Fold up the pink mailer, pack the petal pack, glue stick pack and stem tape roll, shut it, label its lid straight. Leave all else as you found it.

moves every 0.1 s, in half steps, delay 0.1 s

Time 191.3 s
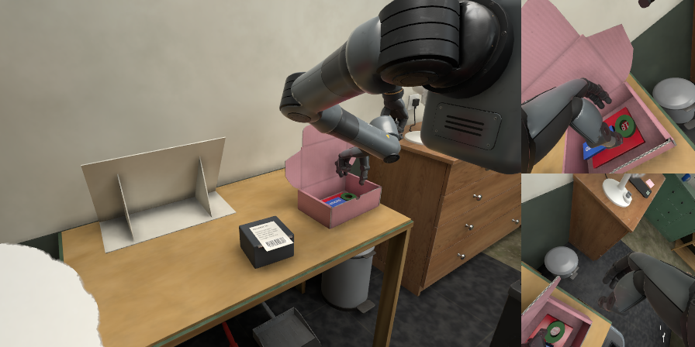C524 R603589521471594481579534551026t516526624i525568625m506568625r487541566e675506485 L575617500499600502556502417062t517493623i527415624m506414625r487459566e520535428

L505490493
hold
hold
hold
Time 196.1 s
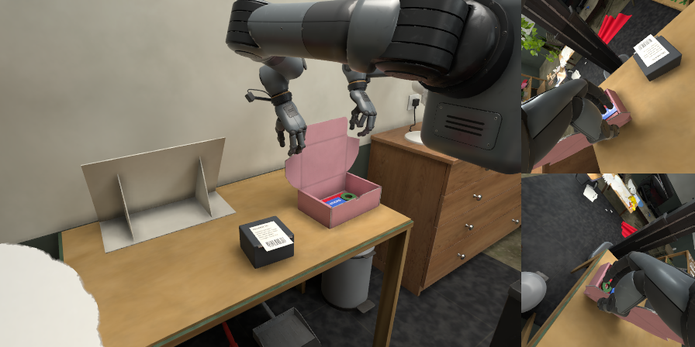C524 R583587535472595514550526418032t516523624i526571625m506571625r487541566e641526487 L518587490497595530442474577032t517478624i526429624m506429625r487459566e496502416

R500498500e492528491
R499500498e491528489
Re489524490
Re489520490
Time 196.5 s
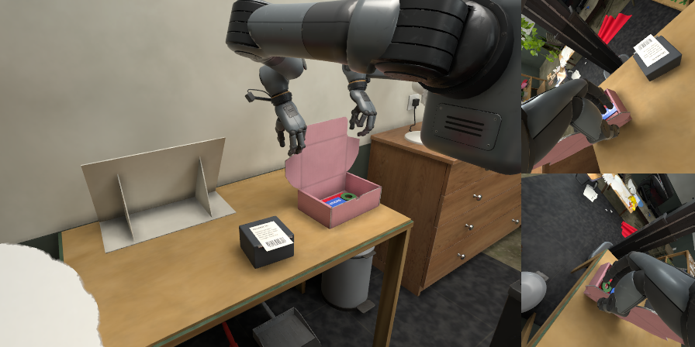C524 R583587535472595514550526417032t516523624i526571625m506571625r487541566e640532485 L518587490497595530442474577032t517478624i526429624m506429625r487459566e496502416

hold
hold
hold
R498514497t501505500i500495500m500495500 L504514500t500495500i500504500m500505500
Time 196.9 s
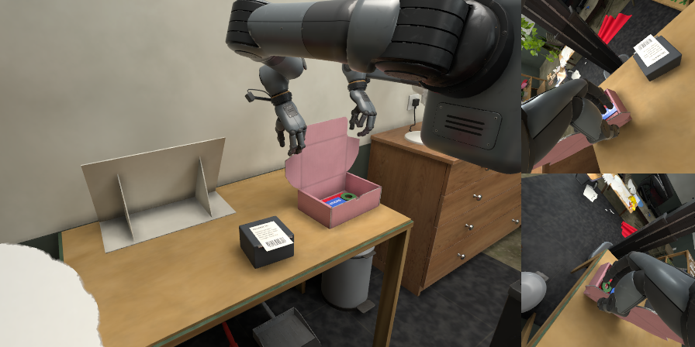C524 R583587535472595514550526417032t516523624i526571625m506571625r487541566e638535484 L518587490497595530442474577032t517478624i526429624m506429625r487459566e496501416

R496528493500498500500t501505499i500498499m500498499 L511530498
R493536492t500502500i500498500m500498500 L513538499t500498500i500501500m500501500
R493536492t500501500i500499500m500499500 L513536499t500494499i500502500m500502499r500500499
R495536491t500504500i500497500m500497500r500500499 L513534499503500501500t500499500i500501500m500501500r500500501
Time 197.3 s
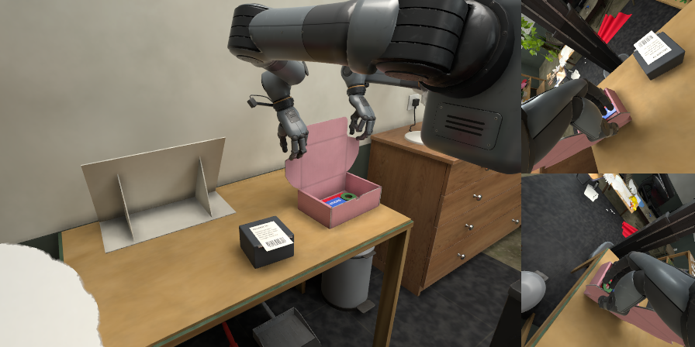C524 R582592534472595513551526418025t517527623i525568624m506568624r487541566e638536483 L520592490497595530442474577025t517474624i525432624m506433625r487459566e496504417

R495532491503498501500t500499500i500501500m500499500r500499500 L512532497t500495499i500503500m500504499r500500499
R497520495t500503500i500498500m500498500 L508522498t500501500i500501500m500501500r500500501
Rt500499500i500499500m500500501r500500501
R500500500i500499500
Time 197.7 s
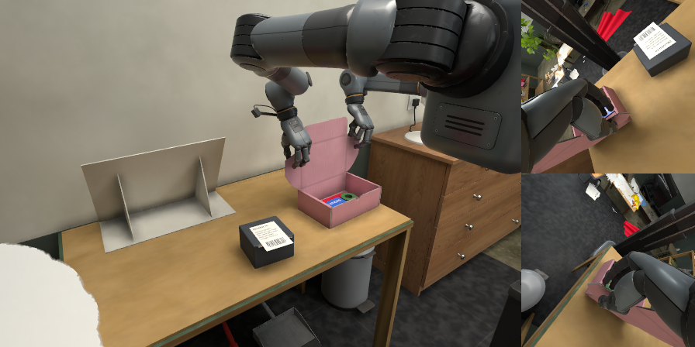C524 R581598532472595514551527419022t517528623i525567624m506566624r487540566e637538482 L522598490497595531442473577019t517470623i525434624m506435624r487459566e497508418

Rm500501500
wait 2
R501498497 L502498499
R501496497 Le501492502
L502498499
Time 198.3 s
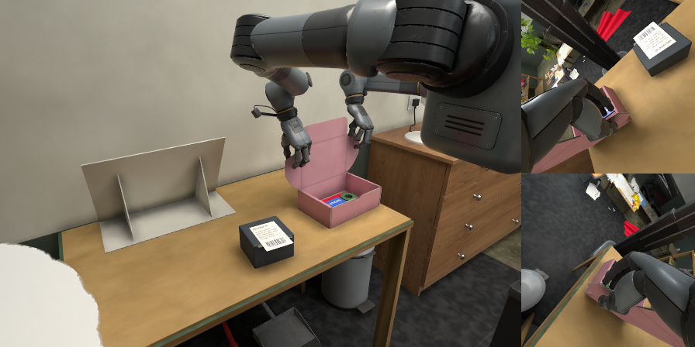C524 R581598532472595514551527419022t517528623i525566624m506566625r487540567e637539482 L522598489497595531442473577021t517472623i525434624m506435624r487459567e497508418

hold
hold
hold
Rt500504500i500496500m500495500 Lt500496500i500504500m500504500
hold
